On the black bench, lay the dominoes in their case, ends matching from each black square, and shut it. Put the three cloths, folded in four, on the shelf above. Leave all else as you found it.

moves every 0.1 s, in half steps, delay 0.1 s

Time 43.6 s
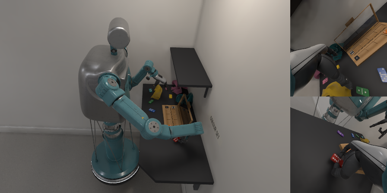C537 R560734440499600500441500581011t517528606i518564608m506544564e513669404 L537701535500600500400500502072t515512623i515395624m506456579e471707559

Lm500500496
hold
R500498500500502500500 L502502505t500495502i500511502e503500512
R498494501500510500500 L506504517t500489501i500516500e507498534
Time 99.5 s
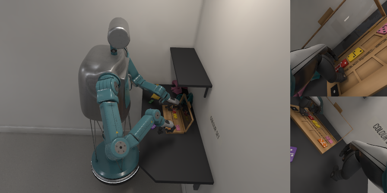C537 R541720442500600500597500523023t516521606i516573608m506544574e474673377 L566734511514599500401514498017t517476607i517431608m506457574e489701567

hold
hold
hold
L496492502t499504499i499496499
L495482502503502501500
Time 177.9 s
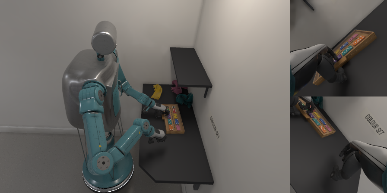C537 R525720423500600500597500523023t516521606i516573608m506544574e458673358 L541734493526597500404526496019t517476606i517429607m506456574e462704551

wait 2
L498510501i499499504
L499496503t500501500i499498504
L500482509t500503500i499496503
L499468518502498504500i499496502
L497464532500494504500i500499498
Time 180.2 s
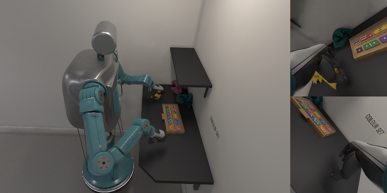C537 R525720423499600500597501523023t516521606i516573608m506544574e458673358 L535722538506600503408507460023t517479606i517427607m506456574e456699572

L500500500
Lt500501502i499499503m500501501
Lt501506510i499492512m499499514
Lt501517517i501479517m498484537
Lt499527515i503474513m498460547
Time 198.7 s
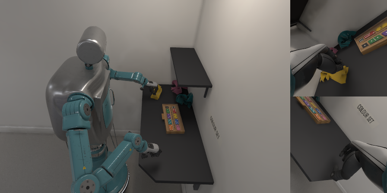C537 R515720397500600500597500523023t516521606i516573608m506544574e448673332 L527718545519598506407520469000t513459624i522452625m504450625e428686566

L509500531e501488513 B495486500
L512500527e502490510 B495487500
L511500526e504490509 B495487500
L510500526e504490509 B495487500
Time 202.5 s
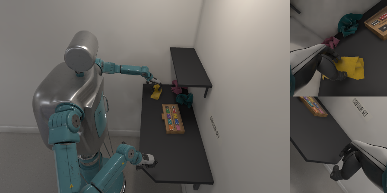C537 R509720381500600500597500524023t516521606i516573608m506544574e442673316 L531726567500600500405500470047t515484624i521422625m504423625e435670562

hold
L500506500
L501512502
L502518504
L503520503
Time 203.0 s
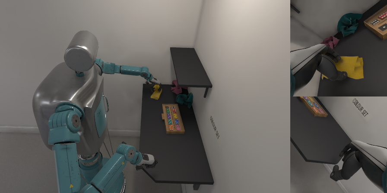C537 R509720381500600500597500524023t516521606i516573608m506544574e442673316 L531727567500600500405500469047t515484624i521422625m504423625e435671561

L503524503
L502524504
L501520502
L503512501
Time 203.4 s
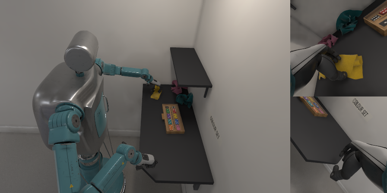C537 R509720381500600500597500524023t516521606i516573608m506544574e442673316 L531732568500600500405500469047t515484624i521422625m504423625e436673560

L503506501
hold
hold
hold
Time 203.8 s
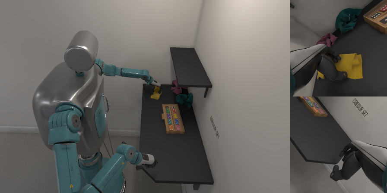C537 R509720381500600500597500524023t516521606i516573608m506544574e442673316 L532734568500600500405500470047t515484624i521422625m504423625e437674559

L497502499
L497504499
L500504500
hold
L500504500
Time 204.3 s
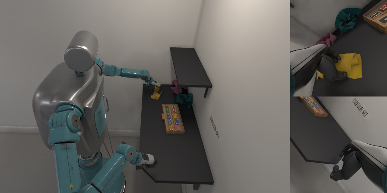C537 R509720381500600500597500524023t516521606i516573608m506544574e442673316 L531734568500600500405500469047t515484624i521422625m504423625e436674559

L500504500
L500504500
L500506500498500501500
Lt500495500i500505500m500504500
hold
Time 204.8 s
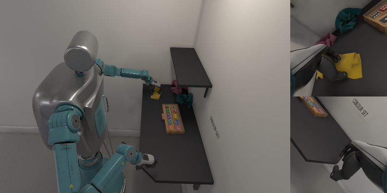C537 R509720381500600500597500524023t516521606i516573608m506544574e442673316 L531734568500600500405500469046t515484624i521423625m504423625e437674559

Li500505500m500504501
Lt500496500i500505500m500504501
Lt500496500i500505500m500504500
Lt500496500i500505500m500505500
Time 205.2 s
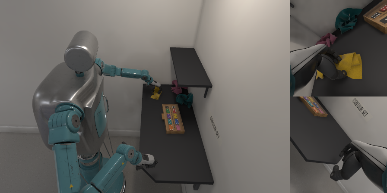C537 R509720381500600500597500524023t516521606i516573608m506544574e442673316 L532734568501600500405500469037t515480624i521427625m504428625e437674559

Lt500496500i500505500m500505500
L497508499t500496500i500505500m500504500
Lt500496500i500505500m500505500
Lt500495500i500505500m500504500
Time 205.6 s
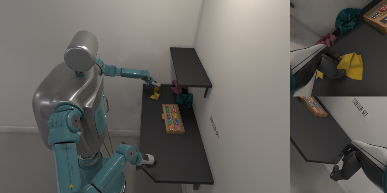C537 R509720381500600500597500524023t516521606i516573608m506544574e442673316 L532734568501600500405501469027t515475624i521433625m504434625e437674559

Lt500495500i500505500m500504500
Lt500495500i500506500m500504500
L497506499t500495500i500506500m500504501
Lt500495500i500506500m500504501
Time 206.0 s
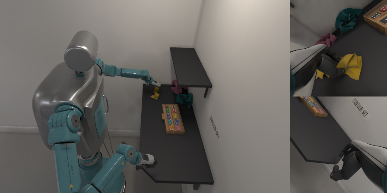C537 R509720381500600500597500524023t516521606i516573608m506544574e442673316 L532734568501600500405501469017t515471625i521438626m504438625e437674559

Lt500494500i500507500m500505500
L497508499t500494500i500507500m500506500
Lt500494499i500508499m500506499
Lt501493499i500508498m500506499
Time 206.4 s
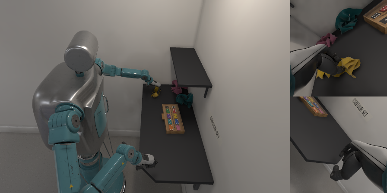C537 R509720381500600500597500524023t516521606i516573608m506544574e442673316 L532734568501600500405500469006t515465625i521444627m504444626e437674559

Lt501494500i500507498m500505500
Lt501499499i500502499m500505500
Lt500496499i499502499m500501500
Lt502480493i498513495m500506497
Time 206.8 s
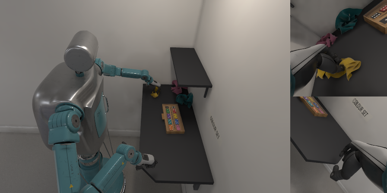C537 R509720381500600500597500524023t516521606i516573608m506544574e442673316 L532734568500600500405500469001t515464626i522448626m504449626e437674559

Lt504465484i497522489m501510494
L498506501t506455475i496530483m501514491
hold
hold
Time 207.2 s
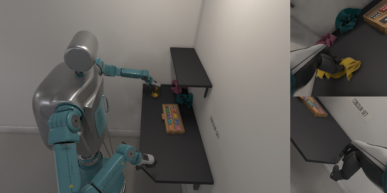C537 R509720381500600500597500524023t516521606i516573608m506544574e442673316 L532734568500600500405500469000t514463625i522449626m505449625e437674559

L498508501
hold
hold
hold
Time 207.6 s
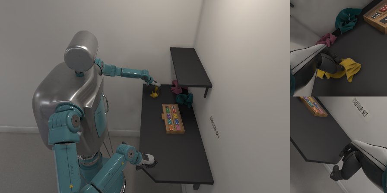C537 R509720381500600500597500524023t516521606i516573608m506544574e442673316 L532734568500600500405500469000t514463625i522449626m506448625e437674559

L498506501i496529484
hold
hold
Li496528484m499515492
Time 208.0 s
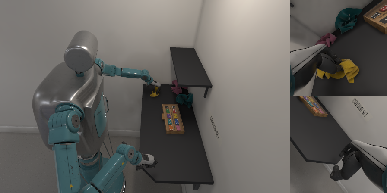C537 R509720381500600500597500524023t516521606i516573608m506544574e442673316 L532734568500600500405500469000t513462625i521451625m506448625e437674559

hold
Lt509456475
hold
hold
L499508498
hold
L497506499
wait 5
L500494500
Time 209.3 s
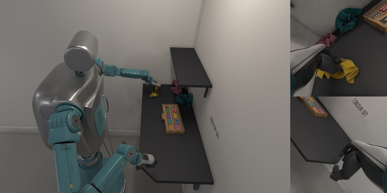C537 R509720381500600500597500524023t516521606i516573608m506544574e442673316 L532734568500600500405500469000t512462625i521452625m506449625e437674559

L500486500
L499472498501500497500
L498460496
L499452494502500495500m499516491
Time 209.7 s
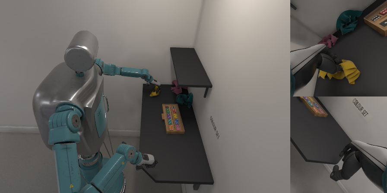C537 R509720381499600500597500524023t516521606i516573608m506544574e442673316 L531730568501600500405501469000t511462625i521452625m506448626e436673560

L499454492502500495500
L497456493502500495500
L499454492501500493500
L499454492501500493500
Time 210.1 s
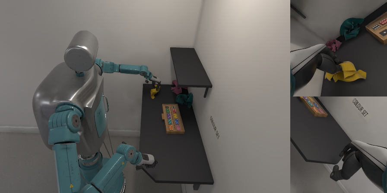C537 R509720381500600500597500524023t516521606i516573608m506544574e442673316 L531720566505600502405505469000t510461624i521452625m504448626e433669562

L499456492502500495500
L499456494502498495500
L499454494502498495500
L499454492502500495500
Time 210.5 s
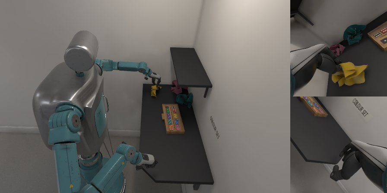C537 R509720381500600500597500524023t516521606i516573608m506544574e442673316 L531710565510599503406510469000t510461624i521452625m504448626e431666564

L499454492502500495500
L497456493502500495500
L497458493502500495500
L499466494502500495500
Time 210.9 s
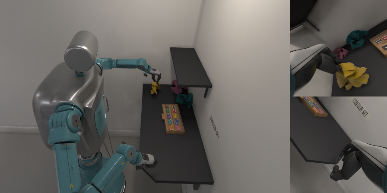C537 R509720381500600500597500524023t516521606i516573608m506544574e442673316 L531701563514599505406514469000t510461624i521452625m504448626e429663566

L500474496
L499486498501498497500
hold
L500500500500500500500
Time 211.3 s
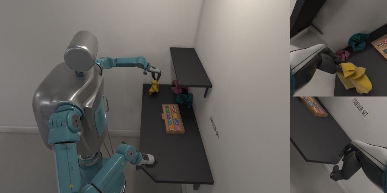C537 R509720381500600500597500524023t516521606i516573608m506544574e442673316 L531696562516598506407517468000t510461624i521453625m504448626e429662566

hold
hold
hold
hold
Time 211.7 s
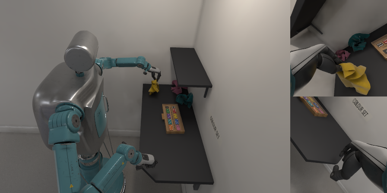C537 R509720381500600500597500524023t516521606i516573608m506544574e442673316 L531696562516599506407517469000t510461624i521453625m504448626e429662566

hold
hold
hold
hold
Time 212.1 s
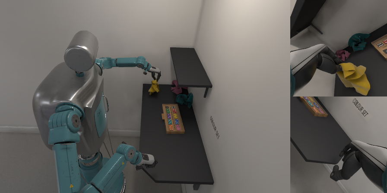C537 R509720381500600500597500524023t516521606i516573608m506544574e442673316 L531696562516599506407517469000t510461624i521453625m504448626e429662566

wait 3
Le500512496
Le503528488
Le504538480
L501490497501502497500
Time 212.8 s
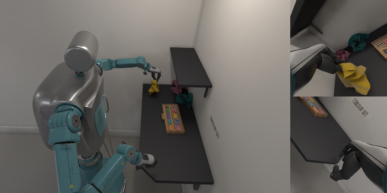C537 R509720381499600500597500524023t516521606i516573608m506544574e442674316 L531696562516599506407517469000t510461624i521453625m504448626e429665565

L500476491500504496500
L500454485501506493500
L500434480503508492500
L501426478504508489500
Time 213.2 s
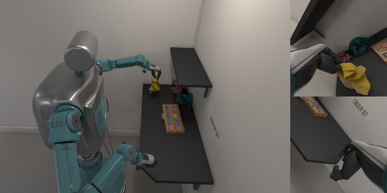C537 R509720381500600500597500524023t516521606i516573608m506544574e442673316 L531689560520598506406521472000t510461624i521453625m504448626e429667564

L503424477503508488500
L501426473501510488500
L501430469502510490500
L501438462502508490500
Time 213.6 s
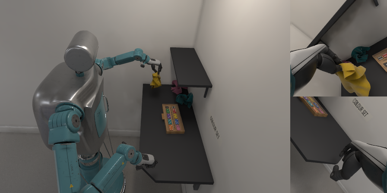C537 R509720381499600500597500524023t516521606i516573608m506544574e442673316 L531673555529596506407530479000t510461624i521453625m504448626e430663566

L502444455502508490500
L503450448501508493500
L502456442499508494500
L503462433499508494500
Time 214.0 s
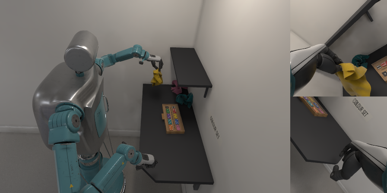C537 R509720381500600500597500524023t516521606i516573608m506544574e442673316 L532661545535594506408535485000t510461624i521453625m504448626e434657568

L503468429500508496500
L502470427500508496500
L502472427500508496500e546480495
L504474426499506494500
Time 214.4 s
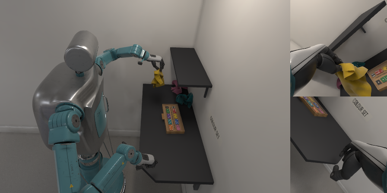C537 R509720381500600500597500524023t516521606i516573608m506544574e442673316 L533654529539592505408539490000t510461624i521453625m504448626e439647570

L505478423499508494500
L504482421500508496500
L504484421501510497500e574520465
L504488421499510498500e571514462
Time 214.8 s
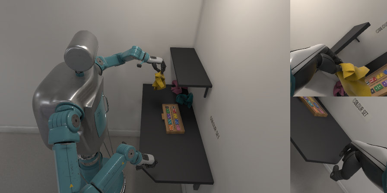C537 R509720381499600500597501524023t516521606i516573608m506544574e442673316 L534649513542591503410542495000t510461624i521453625m504448626e454653564

L504494421499510498500
L503496420499510498500
L504498421499510498500
L506500421499510498500
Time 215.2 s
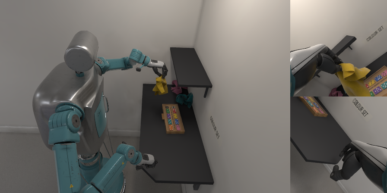C537 R509720381500600500597500524023t516521606i516573608m506544574e442673316 L535648495543590499410543501000t510461624i521453625m504448626e469656555

L506502421499510498500
L506500421499510498500
L503500420499510498500
L503500420499510498500
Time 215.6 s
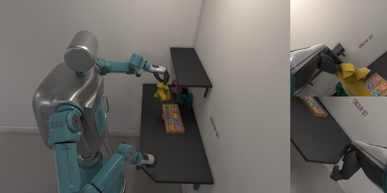C537 R509720381500600500597501524023t516521606i516573608m506544574e442673316 L536648478544590496411545508000t510461624i521453625m504448626e481659542

L504500421499510498500
L504500421499510498500
L506500421499510498500e531492442
L506500421499510498500
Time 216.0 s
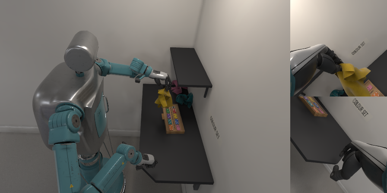C537 R509720381500600500597501524023t516521606i516573608m506544574e442673316 L537648461545589492412546514000t510461624i521453625m504448626e490659529

L504500421501510497500
L504500430499508498500
L502500446499506498500
L501500469499504498500
